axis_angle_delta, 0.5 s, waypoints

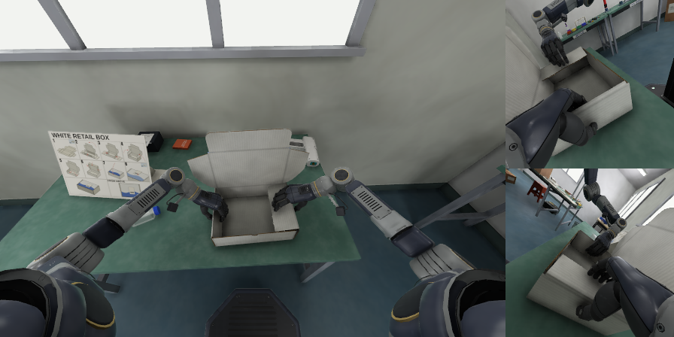R 438 -131 843, -2 33 -94, -5 94 33, 66, tips 15 8 125, 21 89 126, 4 90 125, -12 86 122, -27 87 109. L 416 149 801, -23 -9 -97, -2 100 -9, 15, tips 16 -37 122, 20 -67 125, 3 -66 124, -12 -66 121, -28 -64 109. Base. Head 0 48. Camera 111 0 1449, 67 0 -74, 0 -100 0

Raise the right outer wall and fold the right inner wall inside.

right position: 0.1 -0.3 -1.9; rotation: -0.95 0.30 0.10 8.7; gripper: 5.3; thumb: 0.1 0.7 0.0; index: 0.0 -0.7 0.0; middle: 0.0 -0.7 0.0; ring: 0.0 -0.6 0.0; little: 0.0 -0.4 0.0
left position: -0.1 0.2 -0.4; rotation: 0.57 0.59 -0.58 0.3; gripper: 0.0; thumb: -0.1 -2.1 -0.8; index: 0.0 1.8 -0.6; middle: 0.1 0.8 -0.3; ring: 0.0 0.2 -0.1; little: 0.0 0.2 0.0
base: 0.0 0.0 0.0
